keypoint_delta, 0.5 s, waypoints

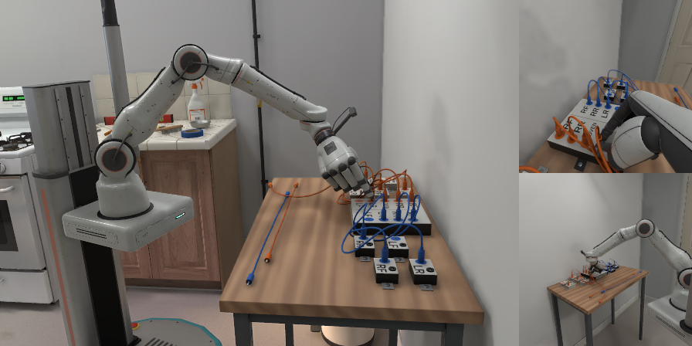R 292 423 1208, 55 83 -13, -17 -5 -99, 0, tips 23 55 176, 23 81 178, 9 64 89, -14 61 79, -31 59 72. Base. Camera 1347, -2 28 96, 100 6 0

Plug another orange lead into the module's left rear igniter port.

R499512501498501501498501501t502529488i506469487m499500500r500500500l500500500 B500500500
